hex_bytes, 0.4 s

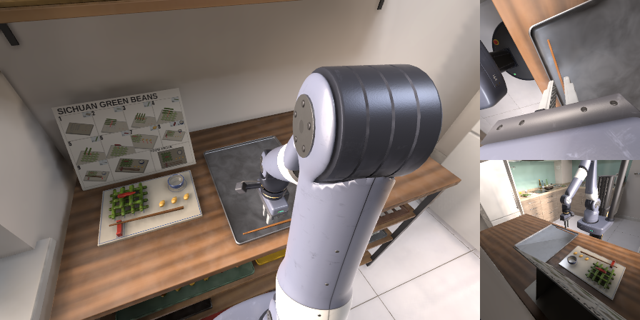R 86 607 381, -1 100 -1, -30 1 95, 18. Base. Camera 674, 0 70 72, 100 0 0

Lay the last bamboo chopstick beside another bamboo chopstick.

7BE7E882B800800800D64800800800
